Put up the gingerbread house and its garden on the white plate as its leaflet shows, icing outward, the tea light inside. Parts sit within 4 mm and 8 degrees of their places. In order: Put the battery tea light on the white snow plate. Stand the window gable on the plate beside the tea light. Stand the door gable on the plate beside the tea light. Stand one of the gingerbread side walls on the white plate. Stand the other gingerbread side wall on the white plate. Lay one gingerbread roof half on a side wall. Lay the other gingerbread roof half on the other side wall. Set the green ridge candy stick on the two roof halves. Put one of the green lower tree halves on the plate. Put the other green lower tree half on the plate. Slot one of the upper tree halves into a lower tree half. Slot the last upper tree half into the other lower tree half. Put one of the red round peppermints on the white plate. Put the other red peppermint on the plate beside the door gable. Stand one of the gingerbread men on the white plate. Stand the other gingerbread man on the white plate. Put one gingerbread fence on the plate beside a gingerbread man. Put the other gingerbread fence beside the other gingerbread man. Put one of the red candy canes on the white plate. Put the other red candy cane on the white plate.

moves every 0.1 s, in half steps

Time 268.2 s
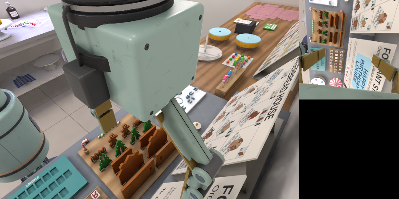C543 R492570291500600500574500432176e397438342

hold
B495500500
B483500500
B469500500
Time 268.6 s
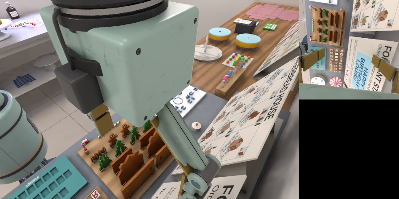C543 R489570288500600500574500432176e395438340

B463499499
B468499499
B483500500
hold
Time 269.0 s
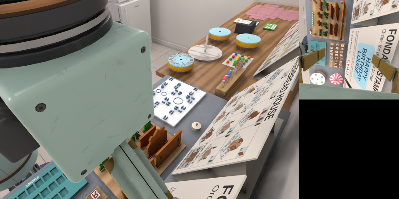C543 R481570279501600501574500432176e386438330

hold
hold
hold
hold
R501496502500500500460
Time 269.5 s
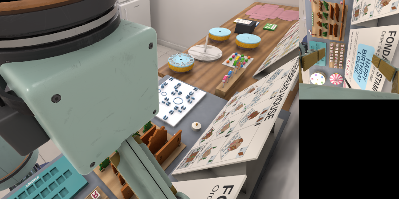C543 R482570280500600500574500432176e387438331

R504492507500502500460
R513494521500506500460
R526502538500508500460
R543516563500514500460
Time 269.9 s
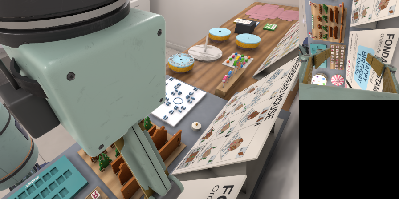C543 R485569284500600500571500430136e388438333

R556530584500520500460
R560542593500528500460
R560546593500534500460
R560548593501540497463
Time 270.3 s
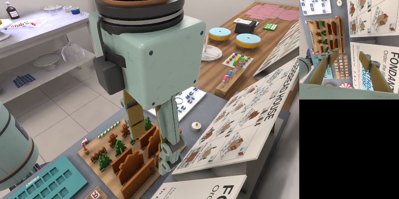C543 R497577303499600499556500417078e397441340

R560552593501544497500
R559554591501550497500
R559554591503554496500
R559556591503556496500
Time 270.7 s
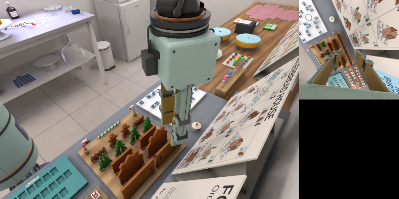C543 R509588323499600499522499403056e409448348

R559556589503554496500
R559558589503552496500
R558558587503550496500
R557560586503544496500
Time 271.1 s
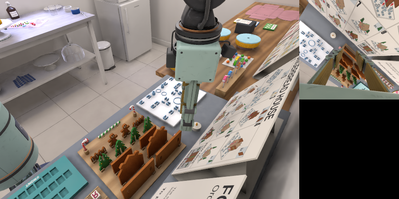C543 R521600342498600499483499401056e421457356

R557564586501538497500
R556566584500532496500
R552568581502528495500
R544564565502520495500
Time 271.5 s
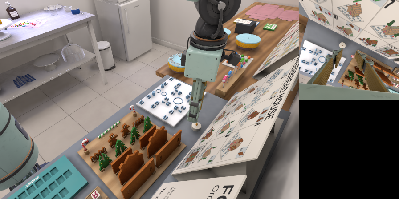C543 R533614360498600499459498409056e433468365

R534560550503514496500
R518558527503508496500
R506558508
R501546497
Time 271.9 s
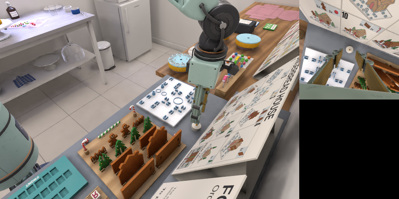C543 R537627367499600499453499412056e440477369

R500530496
R499514498
hold
R500500500
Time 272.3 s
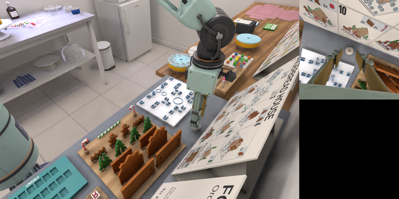C543 R537631367500600500453500412056e441478368

hold
hold
R503506496
R504514494
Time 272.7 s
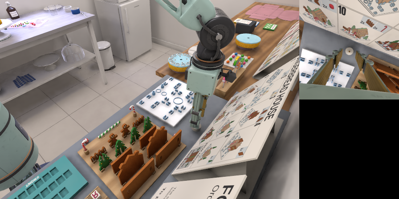C543 R537632366500600500453500412056e441478368

R502530495
R500540500
R500538500
R500524500
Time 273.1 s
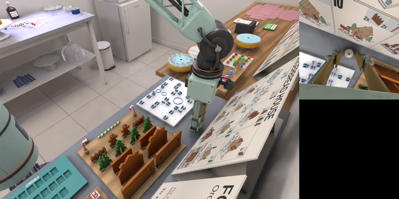C543 R538639366499600500453500412056e444482368

R500508500
hold
hold
R500500500500502500479
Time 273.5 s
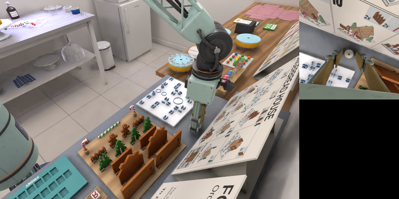C543 R538640366500600500453500412056e445483368

hold
R500502500500500500500
hold
R500500500500500500497
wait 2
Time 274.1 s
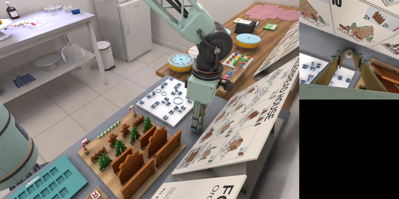C543 R538640366500600500452500412036e445483368

R500488500
R498474501
R498456501500498500500
R500448504500496500500
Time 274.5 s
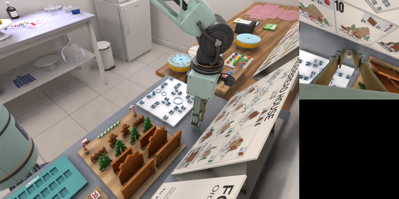C543 R538634366500600500453500412036e443480368

R493446521500482500500
R484454544500466500500
R480466562500448500500
R475480571499434503500
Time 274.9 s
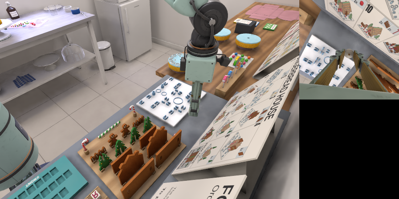C543 R534625376501600500481500402036e437473372

R476490568499426503500
R478494563501426502500
R480500557501426502500
R480506562501426502500
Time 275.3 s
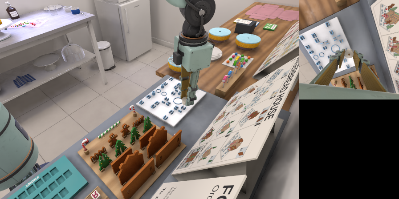C543 R530624387501600499529499404036e434470380

R475512571501428502500
R474520573501434502500
R481528559503450501500
R486534539503470501500
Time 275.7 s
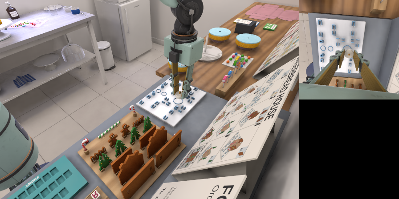C543 R525628402500600499570499429036e434470389

R493530517503486501500
R498520505
hold
hold
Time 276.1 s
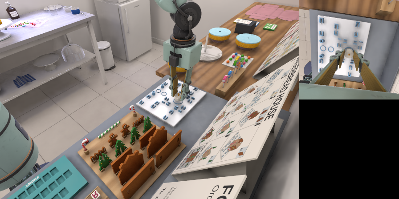C543 R524633404500600500574500433036e435472390

hold
hold
R500502500
R500506500
R499510503
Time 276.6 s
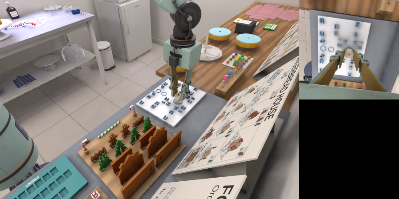C543 R524633404500600500574501433036e435472390

R499512503499500498500
R500510500
R500510500
R500510500
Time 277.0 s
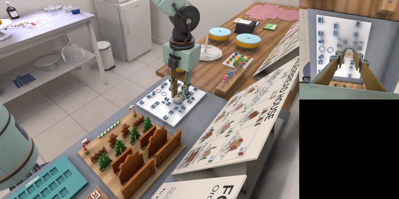C543 R524635404500600500574500433036e436473390

R500510500
R500508500
R500506500
R500504500
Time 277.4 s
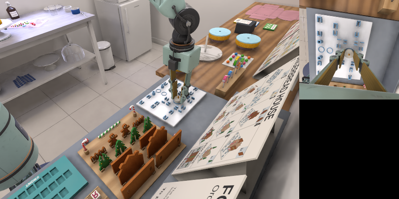C543 R524637404500600500574500433036e437474390

hold
hold
R500502500500498500513
hold
hold
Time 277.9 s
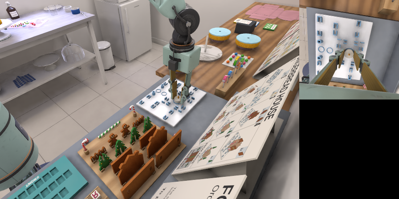C543 R524637404500600500575500434045e437474390

hold
hold
hold
R500488500
R500474500
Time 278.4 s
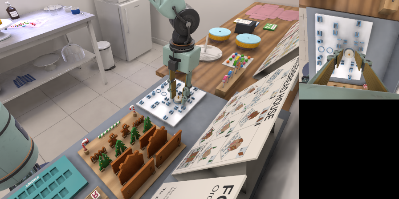C543 R524637404500600500575500434049e436474390

R500458500
R498450496
R487448479
R477450458
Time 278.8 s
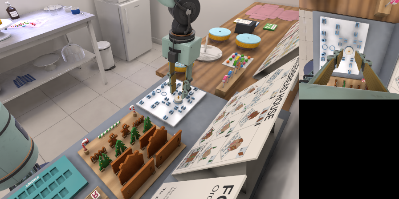C543 R523627403501600500575499434049e432468389

R462452430
R450456411499502503469
R443460401499502503500
R442464399
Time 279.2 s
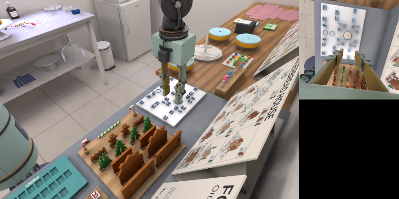C543 R513617385501600500574499433049e422457379

R441466397499502503500
R441468397
R442472395
R442476395
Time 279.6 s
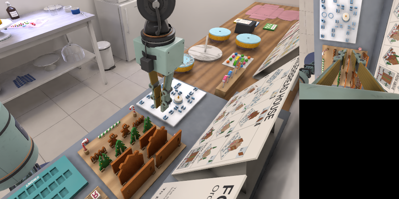C543 R501611364502600501574499433018e411448366

R441478393497502504500
R440478394
R441480393
R441486396
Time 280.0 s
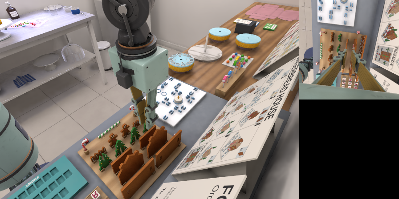C543 R489606341502600501573500432018e402442355

R443492396
R445498405496502504500
R460508426
R474516453
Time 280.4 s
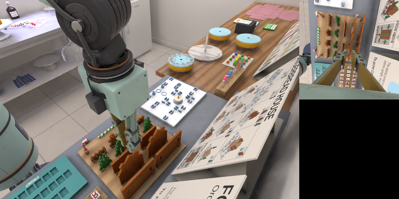C543 R479605323501600501573500431018e395439345

R489518479
R498516492
hold
R502504499498500501500
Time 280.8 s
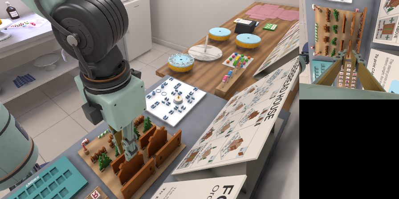C543 R476608319500600500573500431018e397440344

hold
hold
R501512502
R499524503
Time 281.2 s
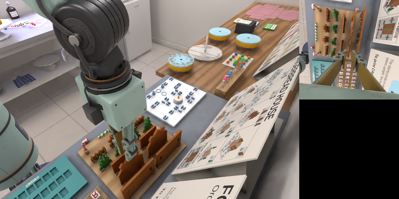C543 R476609319500600500573500431018e397441344

R500542500
R500552500
R500546500
R500532500
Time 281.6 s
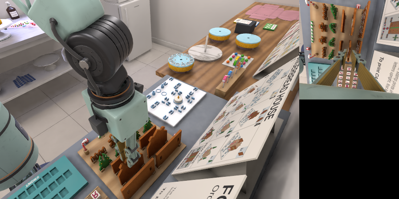C543 R477619319500600500573500431018e403445342

R500514500
R500504500
hold
R500498500499500498489
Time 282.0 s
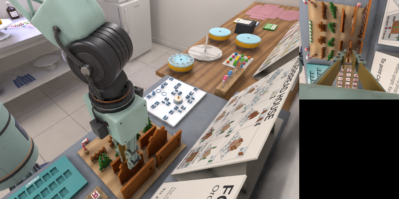C543 R476621319500600500573500431018e404446342

hold
R500500500500500500500
hold
hold
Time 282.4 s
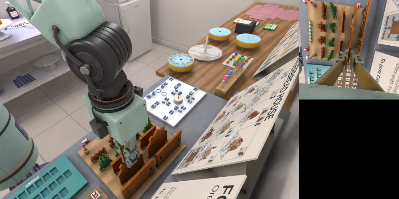C543 R477620319500600500573499431006e404445342

hold
R500488500
R500472500
R500442500
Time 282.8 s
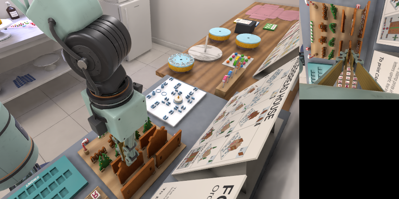C543 R476616319501600500573499431006e402444342

R501420502500502500500
R505402511501518502500
R516398523501538502500
R535410543502552504500
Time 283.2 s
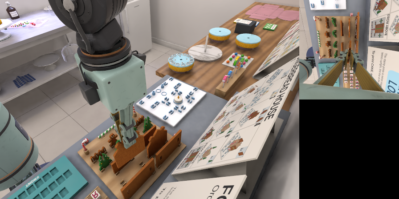C543 R479596322501600500559499419006e392437347

R546430564502560504500
R555458573504566503500
R553476574504572503500
R549490567503574501500
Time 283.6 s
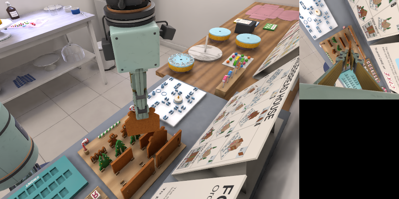C543 R489587337499600501513501401006e393436354

R548498563503572501500
R543500559504570500500
R540504553504572500500
R538508553504572500500
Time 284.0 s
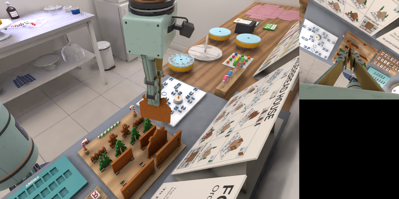C543 R498587349498600502460501408006e399440359

R537508551504572498500
R536512549504570498500
R534512550504570498500
R536512549504570498500
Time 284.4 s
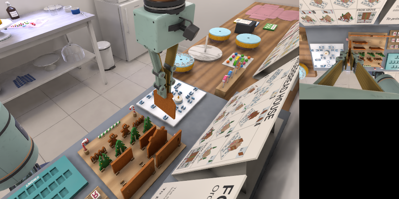C543 R506589360500600504419502441006e405443364

R536514549503570501500
R536518549503572501500
R540520552504572498500
R540522556504570498500
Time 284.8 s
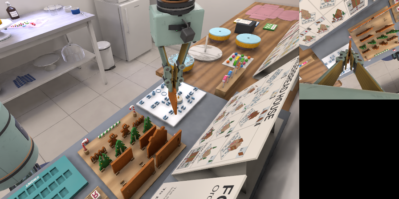C543 R514593371501600504400501490006e411447368

R543526559502570499500
R549536567502572499500
R554542571504570498500
R556554575504566498500
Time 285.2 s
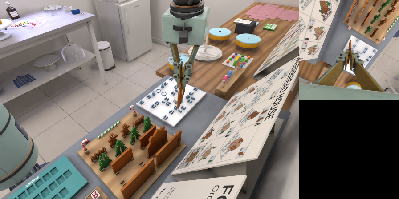C543 R524601385502600504409500541006e420455375

R554564571504558498500
R541562555501544497500
R523552533501528497500
R509534513503514496500
